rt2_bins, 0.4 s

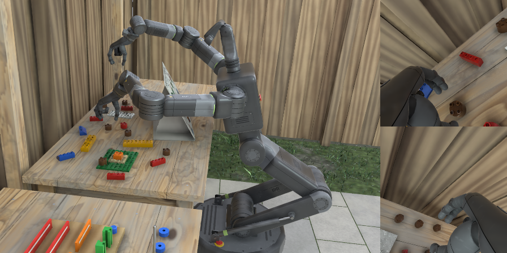R 683 -187 263, 0 0 -100, 98 -21 0, 44, tips 15 17 124, 24 76 126, 6 77 125, -10 40 66, -21 39 59. L 654 71 62, 0 0 -100, -100 3 0, 56, tips 15 -11 124, 24 -82 125, 6 -83 126, -10 -41 66, -22 -39 59. Base. Camera 129 1681 724, 8 -92 -38, -99 -11 6

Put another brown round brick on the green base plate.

0 128 128 128 128 128 128 138 128 128 128 128 128 128 128 128 128 128 128 128 128 128 128 128 129 112 128 128 128 131 128 124 128 128 132 128 128 132 128 128 128 128 128 128 128 128 128 128
